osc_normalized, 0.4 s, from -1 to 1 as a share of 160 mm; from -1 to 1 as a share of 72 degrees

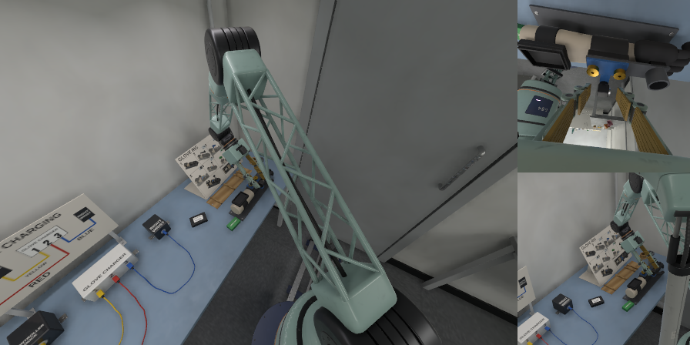R 708 19 157, -50 -50 -71, 70 -71 0, 67. Base. Head -14 44. Camera 60 189 857, 70 -18 -69, -25 -97 0

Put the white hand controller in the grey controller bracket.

[0.046, 0.027, 0.060, 0.010, -0.003, 0.004, 0.18, 0.000, 0.000, 0.000, 0.000, 0.000]
